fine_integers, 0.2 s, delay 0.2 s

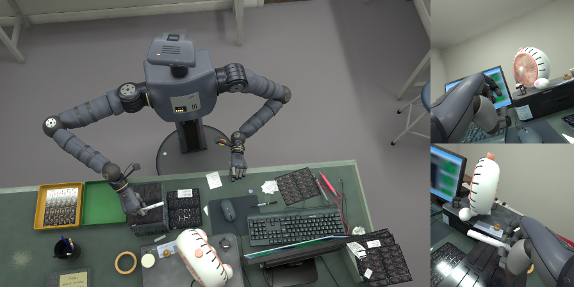R 513 -251 992, 20 37 -91, 96 9 25, 2, tips 18 34 106, 19 57 108, 6 45 63, -10 43 56, -22 42 51. L 441 130 914, 78 -38 -49, -55 -6 -83, 12, tips 17 -28 107, 18 -66 108, 6 -43 74, -10 -41 66, -21 -39 59. Base. Camera 1017 -13 2531, -43 6 -90, 20 98 -3
51308,-25083,99233,-19578,-22491,-6340,151,1768,3434,10600,1925,5680,10780,636,4488,6273,-1007,4336,5574,-2208,4217,5075,44059,12994,91433,-15731,18322,-12971,1181,1712,-2790,10672,1762,-6609,10779,569,-4334,7409,-1038,-4070,6607,-2144,-3917,5912,0,0,0

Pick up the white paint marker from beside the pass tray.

50878,-15158,98196,-19566,-22780,-7018,0,1869,4127,10274,2013,5029,10429,635,4439,6336,-1019,4359,5560,-2154,4176,5106,44058,12979,91478,-15724,18335,-12961,1198,1714,-2772,10673,1783,-6524,10783,562,-4338,7405,-1047,-4076,6578,-2097,-3936,5849,0,0,0
